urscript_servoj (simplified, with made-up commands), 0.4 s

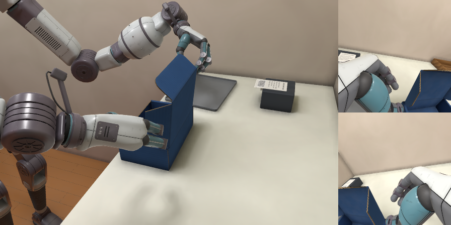R joints 95 35 -88 81 103 -24 34, 846 38 986, -16 75 -64, 98 22 1, 34, tips 22 30 153, 30 85 155, 6 85 154. L joints 43 21 27 93 58 -85 15, 744 432 983, 16 -76 -63, -98 -21 0, 33, tips 22 -31 153, 30 -84 154, 6 -85 154. Torso joints 497. Base. Camera 1195 -364 1370, -48 70 -53, 84 54 -5
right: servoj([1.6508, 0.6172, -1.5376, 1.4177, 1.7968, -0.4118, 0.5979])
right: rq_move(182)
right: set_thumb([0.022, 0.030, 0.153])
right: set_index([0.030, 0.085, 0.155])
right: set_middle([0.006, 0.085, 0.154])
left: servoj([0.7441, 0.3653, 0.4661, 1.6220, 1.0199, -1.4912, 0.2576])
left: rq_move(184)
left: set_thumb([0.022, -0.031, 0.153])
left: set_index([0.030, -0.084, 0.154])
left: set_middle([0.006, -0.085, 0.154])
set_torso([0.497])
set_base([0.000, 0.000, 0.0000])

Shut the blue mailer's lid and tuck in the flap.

right: servoj([1.6760, 0.5542, -1.5548, 1.3623, 1.7890, -0.4574, 0.6725])
right: rq_move(183)
right: set_index([0.030, 0.085, 0.154])
left: servoj([0.8281, 0.3562, 0.3772, 1.5499, 0.9480, -1.4892, 0.3345])
left: rq_move(183)
left: set_thumb([0.022, -0.031, 0.154])
left: set_index([0.030, -0.085, 0.155])
set_base([0.000, 0.000, 0.0002])
